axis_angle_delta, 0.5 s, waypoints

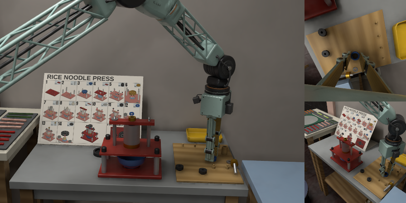R 964 153 796, 0 0 -100, 76 65 0, 36. Camera 194 -965 1406, 40 87 -30, 91 -41 3

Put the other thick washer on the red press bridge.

position: 0.0 -0.1 0.0; rotation: -0.99 0.07 0.08 0.1; gripper: 5.0
